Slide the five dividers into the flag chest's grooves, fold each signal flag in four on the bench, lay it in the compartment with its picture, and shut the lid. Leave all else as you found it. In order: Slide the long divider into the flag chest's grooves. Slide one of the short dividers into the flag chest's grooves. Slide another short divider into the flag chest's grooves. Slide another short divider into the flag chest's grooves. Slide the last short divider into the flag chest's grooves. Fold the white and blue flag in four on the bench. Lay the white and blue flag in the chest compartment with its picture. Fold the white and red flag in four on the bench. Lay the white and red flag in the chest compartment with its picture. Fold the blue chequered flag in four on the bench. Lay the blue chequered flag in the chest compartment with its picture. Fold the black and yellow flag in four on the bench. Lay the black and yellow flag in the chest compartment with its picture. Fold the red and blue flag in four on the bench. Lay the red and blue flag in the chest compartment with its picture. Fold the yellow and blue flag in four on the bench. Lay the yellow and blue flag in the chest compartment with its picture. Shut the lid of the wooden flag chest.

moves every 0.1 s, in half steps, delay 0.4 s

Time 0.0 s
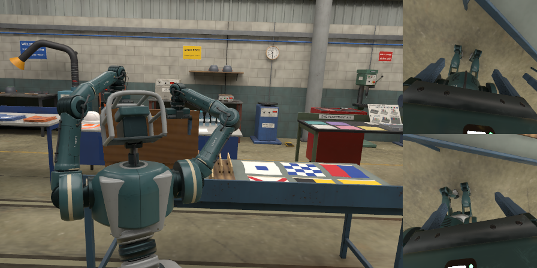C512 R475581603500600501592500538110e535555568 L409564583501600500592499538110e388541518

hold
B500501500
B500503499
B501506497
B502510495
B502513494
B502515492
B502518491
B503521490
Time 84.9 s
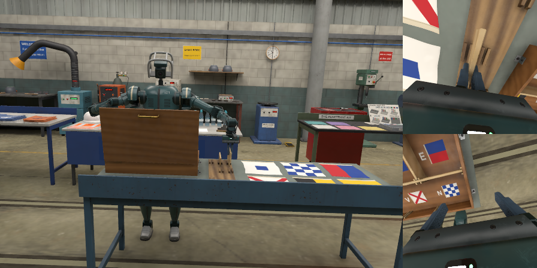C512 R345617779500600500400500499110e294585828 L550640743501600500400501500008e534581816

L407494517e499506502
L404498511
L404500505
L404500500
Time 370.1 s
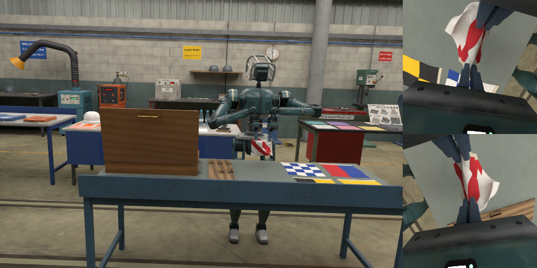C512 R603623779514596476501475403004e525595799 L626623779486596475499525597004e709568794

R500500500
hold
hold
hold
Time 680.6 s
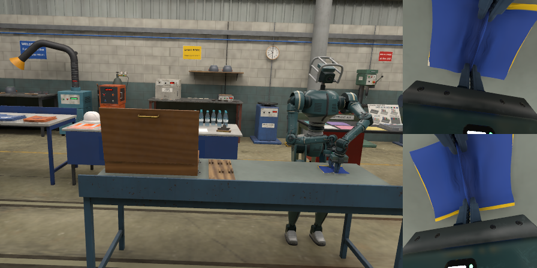C512 R746673787500599486400500501004e684632835 L746674762500599514600500499004e800581790

R497432496501494503500 L503430499501494498500e516452490
R494430495501484503500 L506426496501484498500e524450492
R490434493502476501500 L512432495500476500500e528454493
R486450491501472503500 L513452495501472503500
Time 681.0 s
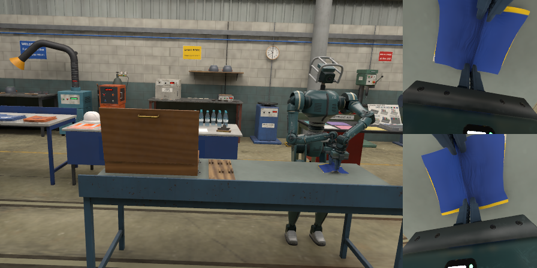C512 R746664787500599486400500501004e685631833 L746664762500599514600500499004e803575788

R487472489500470504500 L512472495500470504500
R487490489500470504500 L512488495500470504500
R488494488498470504500e470480470 L512492495499470506500
R488496488497470505500e463472462 L512496495499470506500
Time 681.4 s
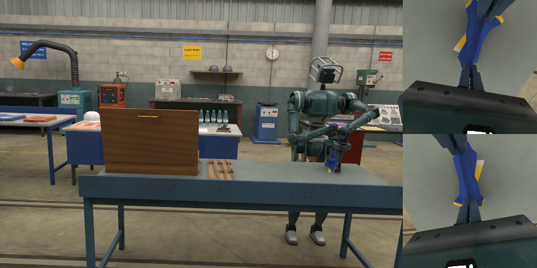C512 R745650785501599487401499487004e685629828 L748651761498599513599500513004e808567787

R488498488497470505500e463468462 L513498495499470506500
R490500488497470505500e466468465 L512500497497472505500
R489500486497470505500e467466466 L512500499497472505500
R489500486497470505500e469466467 L510498498497470505500
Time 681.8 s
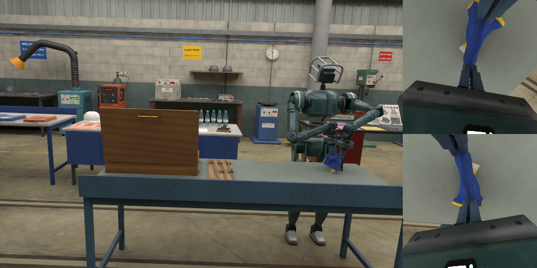C512 R742648783500599486406495465004e681625822 L750648761491599512594504535004e814564788

R489500486497470505500e474472476 L510500498496470507500
R490500484497470505500 L511500501495470506500
R490500484497470505500 L511500501496470505500
R493498483496470503500 L509500500496470505500
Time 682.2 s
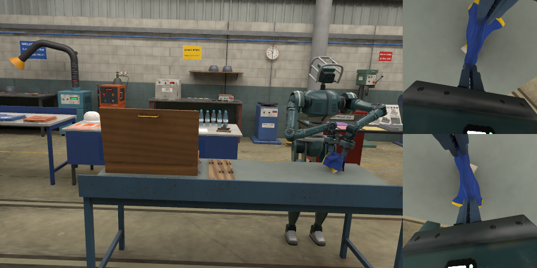C512 R740647780499599483417490445004e674618814 L753648760485599507583509555004e820563789

R493500483495470502500 L509500500496470505500e516484503
R493500483494470504500 L508498502496472505500
R493498483496470505500 L507498504496472505500
R494498481496470505500 L505498503496470505500
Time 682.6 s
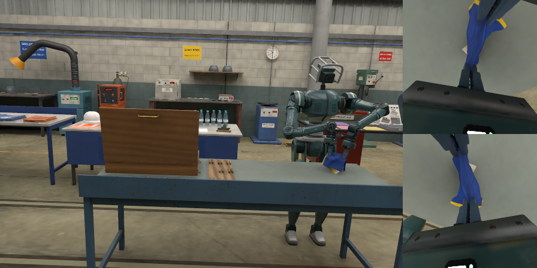C512 R738647776499598481432486428004e669613810 L755648760481598500568514572004e826562790

R494500481495470502500 L505500503494470504500
R494500481495470502500 L505500503495470502500
R496500480493470501500 L507500504495470502500
R497500479493470501500 L505500503495470502500
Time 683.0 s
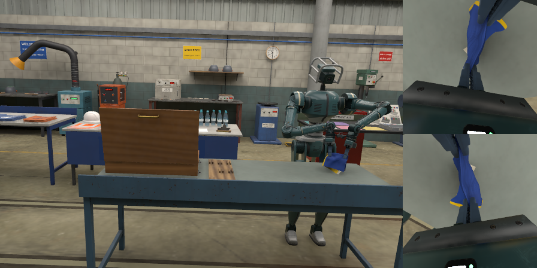C512 R736647773502597477450481416004e666611808 L757647760478597491550519584004e829559791

R496500480495470502500 L503500504495470502500
R496498480495468502500 L503500504493470501500
R498500481493470501500 L502500505493470501500
R500500482494474499500e490494506 L502500505495474502500
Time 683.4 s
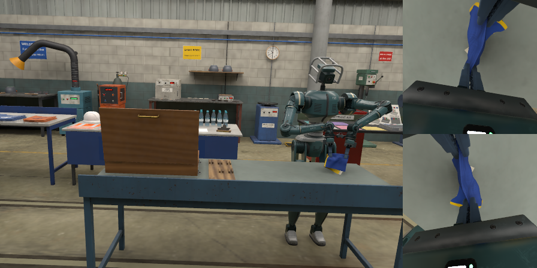C512 R735647768506596474470476408004e662608807 L758647761480596482530524592004e831558792

R501500485496480500500 L501498503495478502500
R499500488497484501500 L501500503497484501500
R499500493497488501500 L501502503498488499500
R500500496498494499500 L500500500
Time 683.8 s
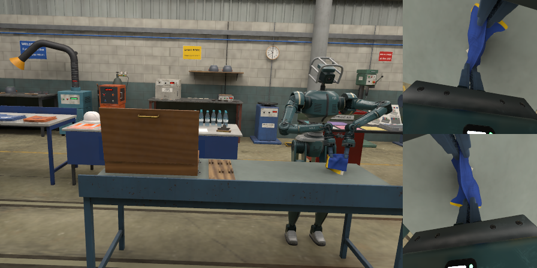C512 R735647764511595471492472404004e659605806 L759647762484595473509528595004e831558792

hold
hold
hold
hold
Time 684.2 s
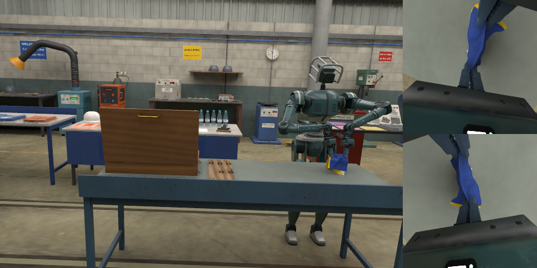C512 R735647762514594470502470405004e658604806 L759647762487594469498531595004e830559792

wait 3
R500500500496500500500 L499500497496500500500
R499500497491500500500 L499500497490500502500
R501500494487498500500 L500500496486500502500
R500500491480498499500 L501500494482500500500
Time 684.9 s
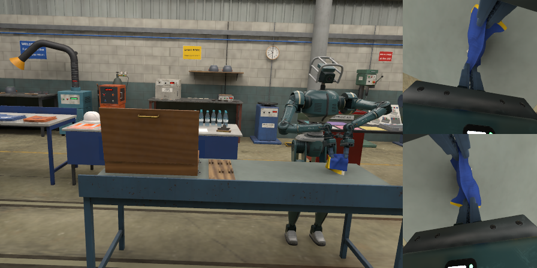C512 R735647762514594470502470405004e658604806 L759647762487594469498531595004e830559792

R498502490475500501500 L501502489476498499500
R499502488471500499500 L499502488471498499500e498516499
R500502487470500499500 L499502488470500501500e494518499
R502502487469500500500 L500502487470500501500
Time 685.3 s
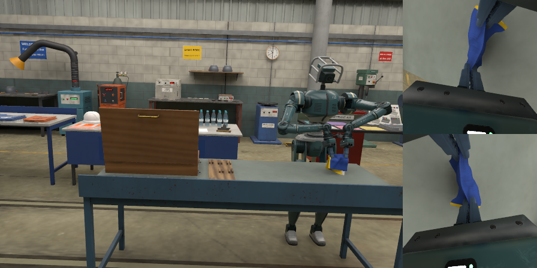C512 R735647761515592463503462407004e657604807 L759647761487591462498538592004e831560792

R501502489469500500500 L500504491470500501500
R500506496470500499500 L500508496470500501500
R499516511476500499500 L499516511475500501500
R499526529482500500500 L499526529482500500500
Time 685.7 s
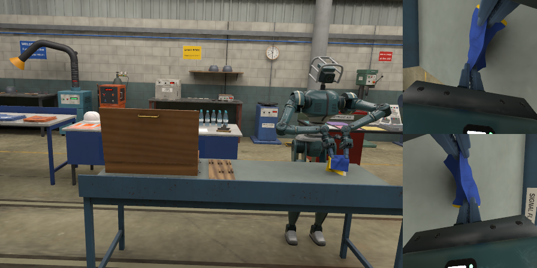C512 R734647758515582444502443418004e655606810 L759648759488582444498557582004e830563792

R500532540 L500532540
R501532543 L500532542e490528502
R500532545504500500500 L500534545503500499500
R500534547507500499500 L500534547506500501500
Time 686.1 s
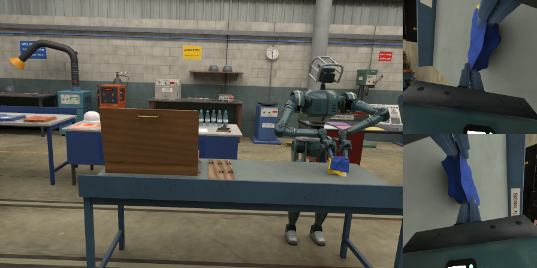C512 R734651760516568429502427431004e653611817 L759651761488568428498572569004e828573792

R500534547509500500500 L500534547509500500500e503538512
R500534547511500501500 L500534545512500499500e510540516
R499536548515500501500 L501536547515500501500e508534515
R499536548518500500500 L500536547518500500500e504526511
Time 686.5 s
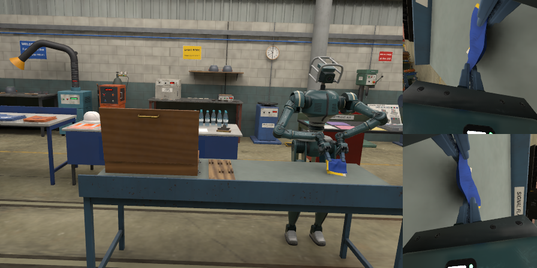C512 R734658770516569430502429430004e652615822 L758658771487569429498571570004e827580793

R500530542515500501500 L500532542516500499500e498520508
R501524534511500501500 L499526533512500499500e497514505
R501518525509500500500 L498520526509500500500e498510504
R500514518507500499500 L500514518506500501500e499506502
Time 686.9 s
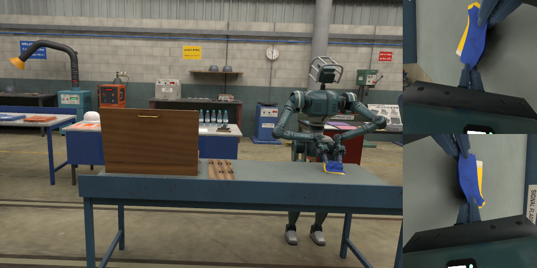C512 R734666780515577438502437423004e651617826 L758666781487577437498563577004e828587796

R500508509504500500500 L500506509
hold
hold
hold
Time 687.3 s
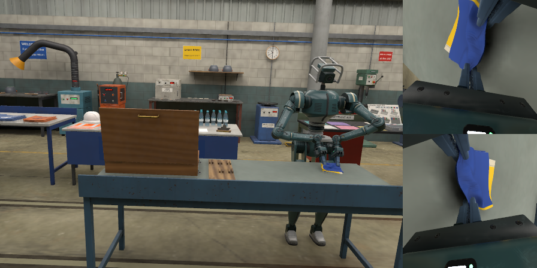C512 R734670786515580443502442419004e652618828 L758670786487581442498558581004e827590797

R500500500500500500518 L500500500500500500518
hold
hold
hold
hold
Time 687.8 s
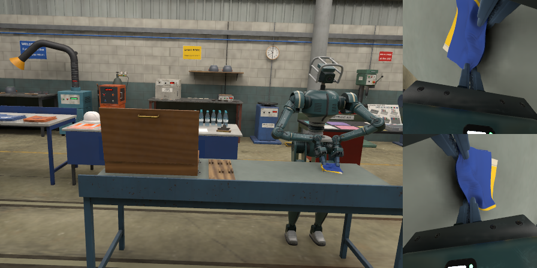C512 R734671787515581444502443418004e652618828 L758671787487581442498558582004e827590797

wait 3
R500494504503500499524 L500494504504500500524
R498486513507500499500 L501488512509500500500
R498480519513500500500 L502480519513502500500
R498478521517500502500 L503478521518502500500
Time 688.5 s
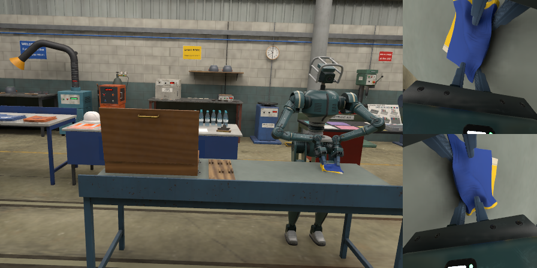C512 R734671787515581444502443418022e652618828 L758671787487581442498558582022e827590797

R498480517520500501500 L502480519522500500500
R498484513524500501500e500486478 L501484512525500499500
R499488506527500500500 L501488507527500500500
R501492503527500500500 L501492503527500500500
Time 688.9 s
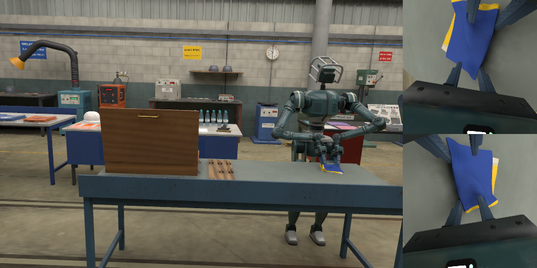C512 R734668789515584448502447415040e651617827 L758668790487584448498553585041e829588797

R502492501529500501500 L502494501527500500500
R500492500529500501500 L500492500527500500500
R500494500527500500500 L500492500528500498500
R499494502527500500500 L500494500527500500500
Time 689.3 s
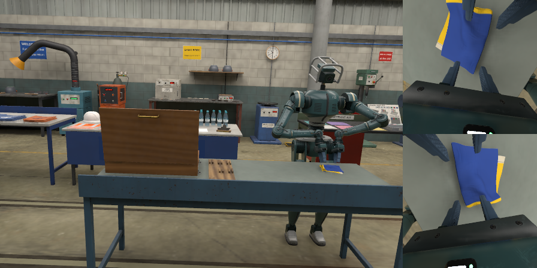C512 R733664792515592463502463407046e651615823 L758665793487592464498537593046e831582796

R499494502522500500500 L500496500524500501500
R500496500518500500500 L500496500520500501500e497486496
R501496498515500501500 L500496500513500500500
R500496500511500501500 L500496500509500500500
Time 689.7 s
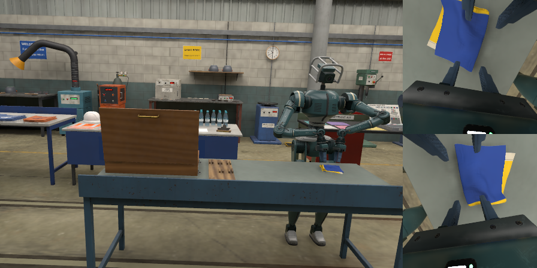C512 R733663792514598483502483402046e653613819 L759663793487598483498517599046e833576795

hold
hold
hold
hold
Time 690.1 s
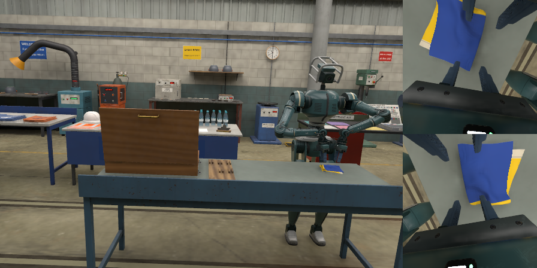C512 R733662792514599498502498400046e654612817 L758662793486599498498502600046e833573794

hold
R502510501498502499512 L499510497500504500512
R502522501498506499500 L498522495498508499500
R503536499496512500500 L498536490494512499500
R503542499493514501500 L496542489491514500500
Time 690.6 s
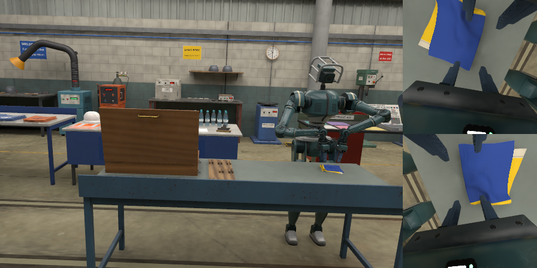C512 R733661792514599500502500400046e655612816 L758662793486599500498500600046e833573794

R503538499493512501500 L496538489493512501500
R500526500494510499500 L497526492495510502500
R500514500 L500514496
L499504497498500499500
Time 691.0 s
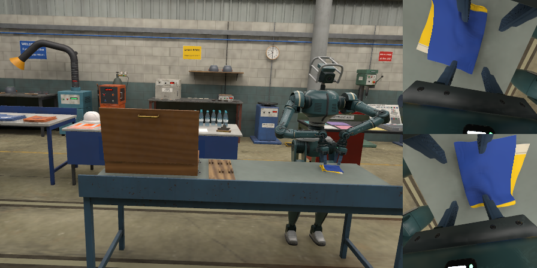C512 R734667792514599496496497400058e655614818 L758667791486599498505503600058e831575794

hold
hold
hold
R501502498 L499502502
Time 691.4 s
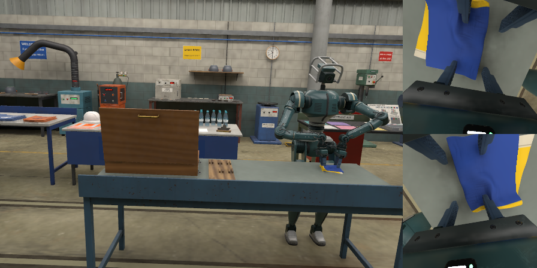C512 R734672792514599492490494401058e655616821 L758672790485599495510506599058e830579794

R501504498
R500504500 L500504500
R500504500
R500506500 L500504500
L500504500
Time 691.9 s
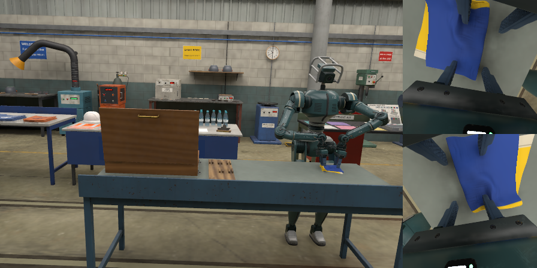C512 R734672792514599492490493401058e656616821 L758672790486599495510506599058e829579794

R500504500 L500504500
R500506500 L498504499
hold
hold
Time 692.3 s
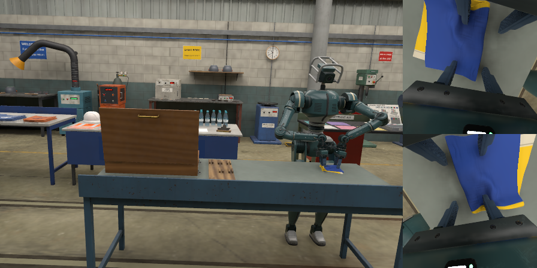C512 R734673792514599492490493401058e656616821 L758673790486599495510506599058e829579794

hold
hold
L500502500
L500504500
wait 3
R499506497500500500488 L500504496500500500487
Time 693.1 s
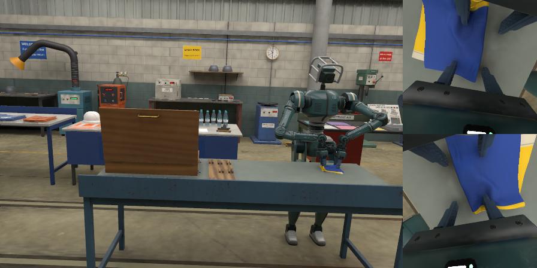C512 R734673792514599492490493401058e656616821 L757674790486599495510506599058e829580794

R500504491 L498504490
R499504488 L499504488
hold
L501504498
R499504497
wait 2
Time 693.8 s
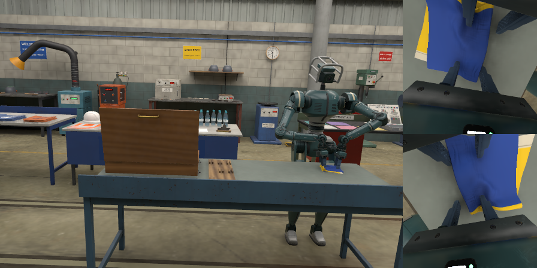C512 R734673791514599492491494401046e656616821 L757674788486599495510507599045e828580794

hold
R498504495499500502487 L499504497500500500490
R499504488 L500504491500500500490
R499504488502500501500 L499504488502500501490
L500504496503500499497
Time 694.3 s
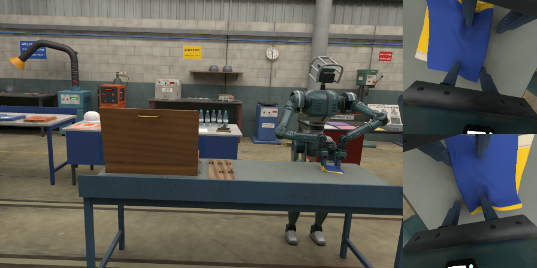C512 R734673791514599492491493401046e656616821 L757674788486599495510507599045e828580794

hold
hold
hold
hold
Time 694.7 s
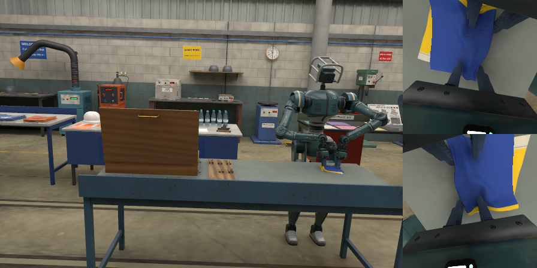C512 R734673789513599492491493401033e657616820 L757674786485599495510507599032e828580794

R498504495500500500486 L500504496500500500490
R498504490 L500504491500500500490
R497504488 L500506491502500501494
hold
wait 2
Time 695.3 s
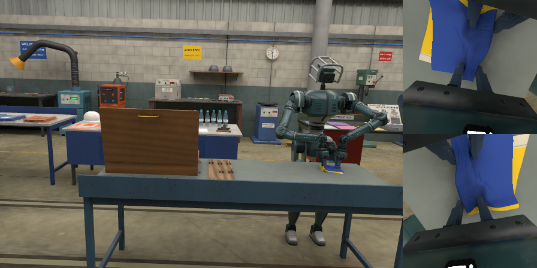C512 R734673788513599492491493401032e657616820 L757674786486599494510507599023e828579794

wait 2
R500506496500502500491 L500504496501500498491
R498504490500502500491 L500504491501500498491
R496504489502500501492 L499504488500500500492
R496506494502500501494 L501504494500500500494
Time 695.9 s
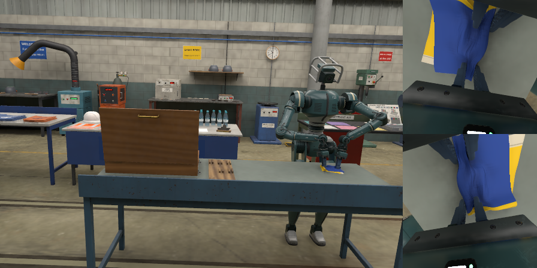C512 R734673787513599492491493401019e657616819 L757674785485599495510507599018e828579794

R496506498500500500495 L501504498500500500494
R497508501 L503504499500500500494
hold
hold
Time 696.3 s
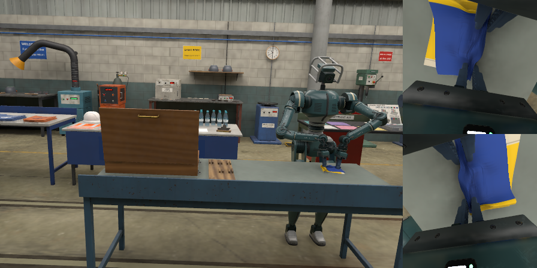C512 R734673785514599492490493401007e657615819 L757674783486599495510507599011e827579794

R496508503502500501490
hold
hold
R496498500501500503506 L501494498501498498506
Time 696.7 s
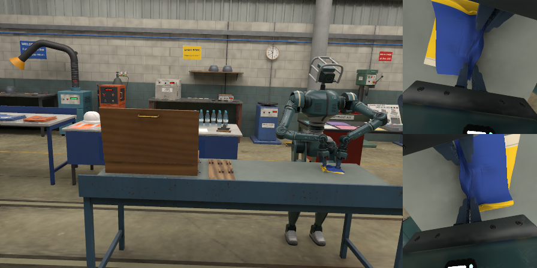C512 R734673785514599491490493401005e657615819 L757674783485599494511507599010e828579794

R496486498 L502482496
R498468495 L501464494
R499454493499498502500 L502452492
R501442489498498504500 L501438489498498499500
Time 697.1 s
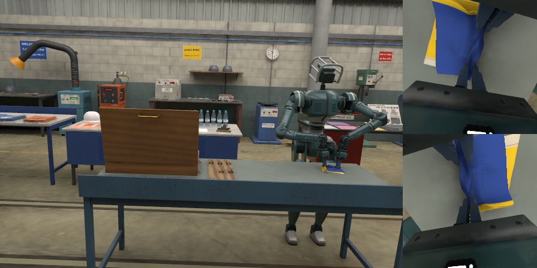C512 R734672785514599491490493401005e657615819 L756673783485599494510507599011e828579794

R501432485498498504500 L503428486496496500500
R502428479496496503500 L502426481496494500500e511450496
R502428472495494502500 L504428478496494500500
R502430468495492502500 L504428473494494499500
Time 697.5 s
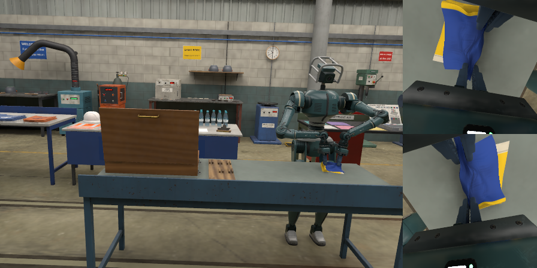C512 R734663784513599491491492401005e657613816 L756663781486599494509507599011e830573793

R502430463493494501500 L502428468493494501500
R502436459493496501500 L503434462493496501500
R501440452491496500500 L502438454491498500500
R501442447488498501500 L500442449489498499500
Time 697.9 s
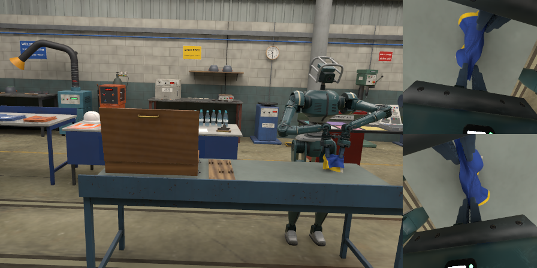C512 R735649779512599488494489401005e658609811 L757649777486598490506511599011e832565793

R500442445488500501500 L499442446489498499500
R500450453491500500500 L499450453491500500500e497470501
R501460461493500501500 L500458460491500500500e497474501
R500470469493500501500 L499468470e497480501
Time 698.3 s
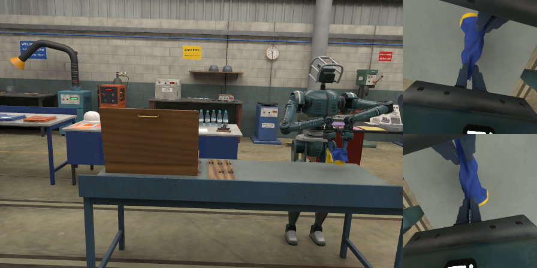C512 R735635769513598482498483402005e660602804 L758634768486598483503517598011e835557793

R499480479 L501478480496500500500e497488501
R501490489 L500490491
L500496496
R500498500
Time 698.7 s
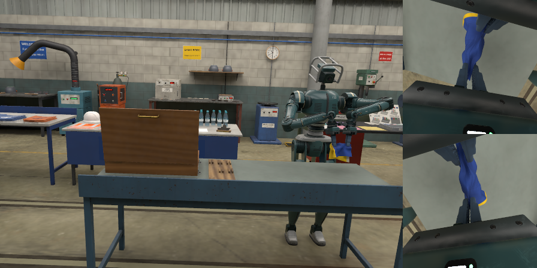C512 R736624760512596476498477403005e663596799 L758624759486596477502524597011e834551794

hold
hold
hold
hold
